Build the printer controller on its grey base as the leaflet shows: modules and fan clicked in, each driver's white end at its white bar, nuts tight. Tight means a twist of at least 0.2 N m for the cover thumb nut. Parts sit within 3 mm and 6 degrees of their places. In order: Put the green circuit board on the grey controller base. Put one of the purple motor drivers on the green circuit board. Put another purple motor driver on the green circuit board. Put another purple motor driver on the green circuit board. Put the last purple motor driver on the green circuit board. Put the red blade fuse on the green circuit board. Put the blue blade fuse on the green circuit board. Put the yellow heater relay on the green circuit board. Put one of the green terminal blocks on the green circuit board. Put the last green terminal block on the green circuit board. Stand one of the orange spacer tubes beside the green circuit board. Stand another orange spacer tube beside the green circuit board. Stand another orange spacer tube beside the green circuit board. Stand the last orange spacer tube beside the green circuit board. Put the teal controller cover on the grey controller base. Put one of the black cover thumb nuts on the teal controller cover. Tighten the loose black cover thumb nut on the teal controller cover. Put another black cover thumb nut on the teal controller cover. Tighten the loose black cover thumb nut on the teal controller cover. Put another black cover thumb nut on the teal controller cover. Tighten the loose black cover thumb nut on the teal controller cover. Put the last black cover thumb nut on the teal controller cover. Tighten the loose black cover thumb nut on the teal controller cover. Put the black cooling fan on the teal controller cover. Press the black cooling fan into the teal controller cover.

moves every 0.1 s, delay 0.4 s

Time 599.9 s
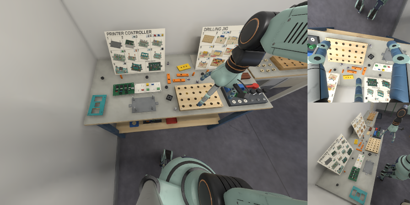C563 R567598315501600500404501528142t500418647i571541647m429541647e556503235

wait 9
R499501502t500501500i499500500m501500500
R497504512500502500500t500503501i496498502m504498502
R494507524500505500500t500514504i482489505m518489505
R490511536500513500500t500504501i496498502m504498502
R487514545500522500500t500514503i482489504m518489504
R486515549500529500500t500496497i507504496m493504496
R485516551501533501500t500506501i492495501m508495501
R485518552501535501500t500493497i511506496m489506496
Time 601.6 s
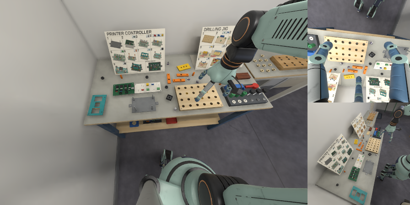C563 R565600322501600499406501534128t500426649i562535650m438535650e556504241

R485520552501536500500t500495498i507504497m493504497
R486528547501533500500
R488537539502528500500
R493543525502517500500
R498543511501507500500
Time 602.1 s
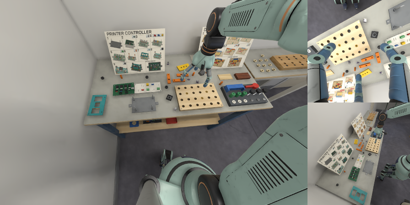C563 R557609349500600499440501580125t500428648i560535650m440535650e556513267

R500536503501503501500
R500525500
R500514499501500500500
hold
hold
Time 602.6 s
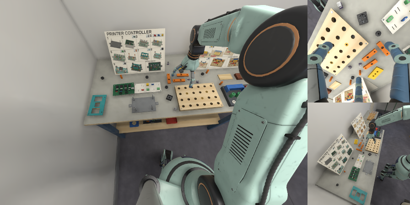C563 R553630364500600499471501596137t500423646i566538647m434538647e554526287

hold
hold
B500503504
B499508510
B498514517
B497520523
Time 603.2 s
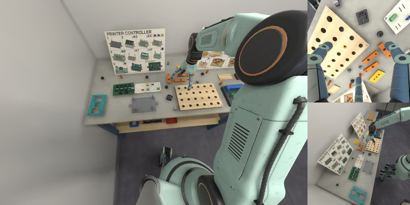C563 R553634364500600500471500596137t500423646i566538647m434538647e554528289

B497525528
B496529533
B495531537
R500500500 B494534541
B495535542
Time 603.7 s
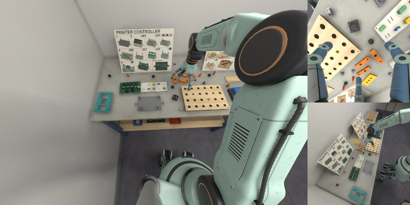C563 R553634364500600500471500596137t500423646i566538647m434538647e556528289

B495535542
B495535542
B495533539
B495530536
B496526532
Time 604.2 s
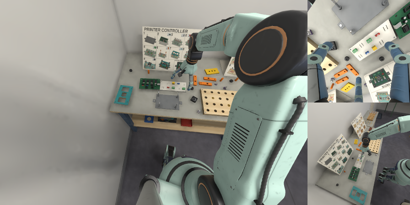C563 R553634364500600500471500596137t500423646i566538647m434538647e557528289

B497522526
B497518521
B498512514
B499506507
hold
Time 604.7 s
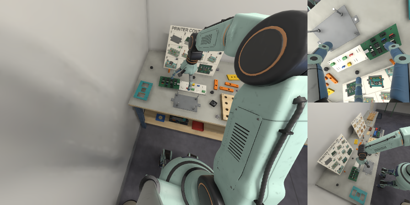C563 R553634364500600500471500596137t500423646i566538647m434538647e557528289

hold
hold
hold
R499498500
R498490502
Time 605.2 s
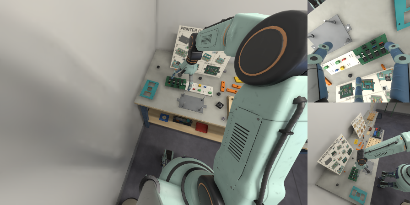C563 R553634364500600500471500596137t500423646i566538647m434538647e554528289

R495483506
R486489517
R476501528
R471513534
R473522532
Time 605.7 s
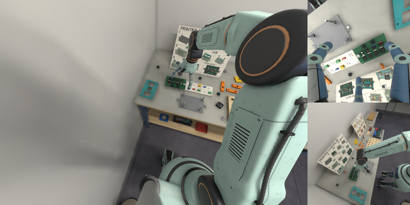C563 R553631365500600500472500596137t500423646i566538647m434538647e554528289

R481530522
R490535511
R497531504
R500522501
R500511499
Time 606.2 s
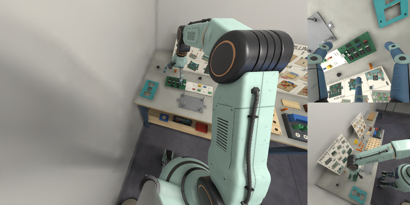C563 R540636379500600499472501596137t500423646i566538647m434538647e549539299

R500504499
hold
hold
hold
hold
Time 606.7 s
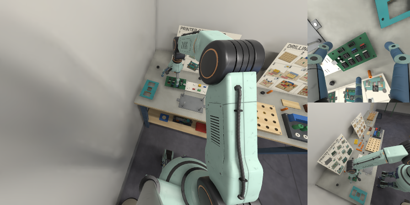C563 R539648381500600500471500596137t500423646i566538647m434538647e547546304

R505511503
R510523505
R508530504
R503528502
R500521500500501499500
R500514499
R500506500500500500500
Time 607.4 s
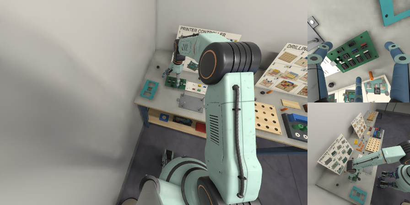C563 R541653382500600500472500596137t500423646i566538647m434538647e548549306

hold
hold
Rt500506500i496498500m504498500
hold
Rt500505500i496498500m504498500
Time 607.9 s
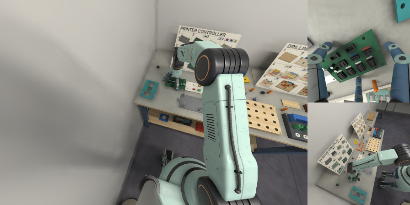C563 R542663382501600500472501596137t500423646i566538647m434538647e548555309

Rt500502500i496498500m504498500
Rt500502500
Ri497498500m503498500
Rt500503500i497498500m503498500
R500501500t500503500i496498500m504498500
Rt500503500i496498500
Rt500498500i496498500m499500500
Rt500501500i498499500m502498500
Rt500503501i497498501m505497501
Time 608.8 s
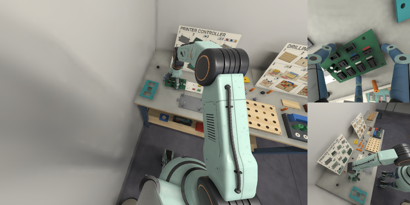C563 R542663382501600500472501596120t500431647i559534647m441534647e548555309

Rt500505501i496498501m506497501
Ri495497501
Rt500504500m505497500
Ri496498500m505496500
hold
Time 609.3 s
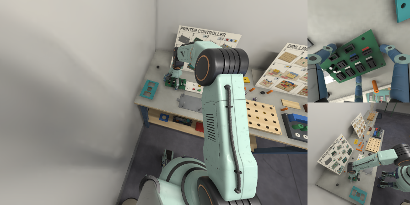C563 R542663382501600500472501596115t500433647i555532647m444533647e548555309

R500499500
R500493500
R500486500
R500477500
R500468500
R503457497
R507452491
R517456480
R526468468500501500500
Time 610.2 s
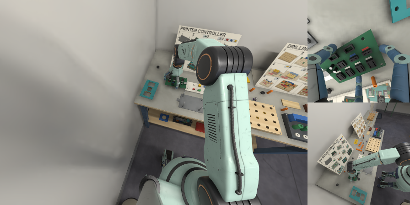C563 R542658382501600500472500596114t500433647i555531647m444533646e548552307

R532483461
R535493457499501500500
R536498456499502500500
R536500456499502500500m504495501
R535500458
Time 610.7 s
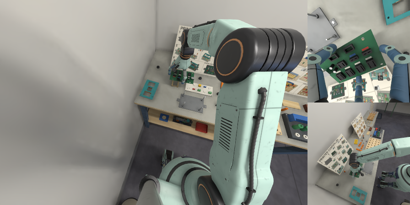C563 R549636374500600501473500596114t500433647i555531647m444533646e552535296

R532502462499501500500
R522508473
R511513486
R504510495
hold
